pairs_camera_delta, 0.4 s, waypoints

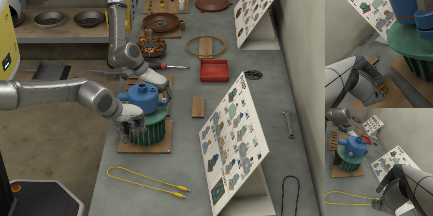R -97 86 1616, 4 80 59, 75 -42 51, 9, tips 16 32 134, 17 69 136, 7 47 81, -11 44 71. L -16 -17 2081, 4 80 60, -98 -9 20, 18, tips 16 -33 134, 25 -67 135, 7 -67 135, -10 -44 71. Base. Camera 1246, -4 -81 -59

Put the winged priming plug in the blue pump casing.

R: position x=+0 y=+0 z=+0 rotation rx=-0.1 ry=+0.4 rz=+0.1 grip=-1 thumb thumb_x=+0 thumb_y=+0 thumb_z=+0 index index_x=+1 index_y=+1 index_z=+0 middle middle_x=+0 middle_y=+0 middle_z=+0 ring ring_x=+0 ring_y=+0 ring_z=-1 | L: position x=+0 y=+0 z=+1 rotation rx=+0.0 ry=-0.1 rz=-0.1 grip=-9 thumb thumb_x=+1 thumb_y=-5 thumb_z=+0 index index_x=+0 index_y=+4 index_z=+0 middle middle_x=+0 middle_y=+4 middle_z=+0 ring ring_x=+0 ring_y=+0 ring_z=+0 | base forward=+0 left=+0 turn_left=+0.0
